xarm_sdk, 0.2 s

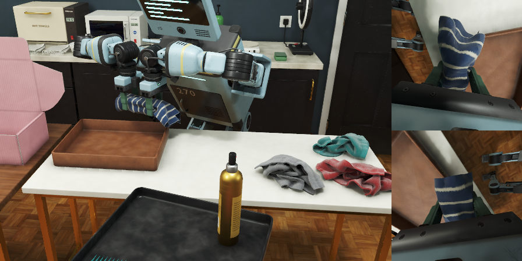R 459 -102 924, -2 1 -100, -100 -2 2, 58. L 460 15 924, -1 0 -100, 100 2 -1, 54. Base. Camera 1561 816 1477, -79 -44 -43, -49 87 1
right.set_servo_cartesian([459.1, -101.7, 924.0, 179.1, 0.3, -88.9])
right.set_gripper_position(446)
left.set_servo_cartesian([460.3, 14.9, 924.2, -179.2, 0.0, 91.4])
left.set_gripper_position(416)
base.move(0.0, 0.0, 0.0)

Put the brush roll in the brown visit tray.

right.set_servo_cartesian([461.5, -102.0, 924.0, 179.2, 0.3, -88.7])
right.set_gripper_position(428)
left.set_servo_cartesian([462.3, 14.4, 924.2, -179.2, 0.0, 91.5])
left.set_gripper_position(395)
base.move(0.0, 0.1, 0.0)
